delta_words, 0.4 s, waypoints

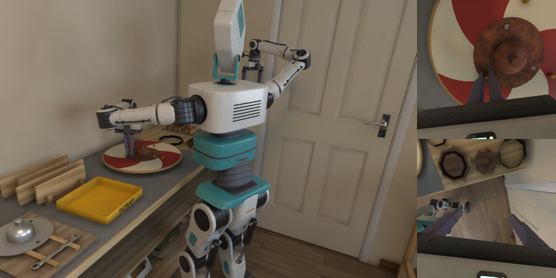R 271 325 1762, 0 100 0, 74 0 67, 128. L -385 635 1449, 0 100 0, 100 0 5, 12. Base. Camera 684, 2 35 94, 100 -5 0

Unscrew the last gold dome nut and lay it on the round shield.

R right 0 L right 0 ccw 51 close 12 B500500500
